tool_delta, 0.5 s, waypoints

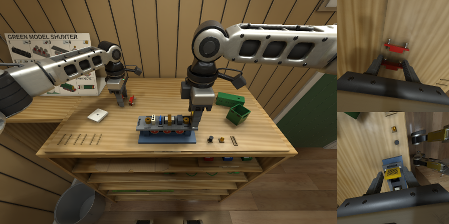R 78 283 267, 0 100 1, 0 1 -100, 54. L -207 365 447, -4 100 0, 1 0 -100, 55. Base. Head 0 45. Camera 394, 0 71 71, 100 0 0

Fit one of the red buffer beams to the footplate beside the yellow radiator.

R524480468500500503500 L535521457500501500495 B500500500
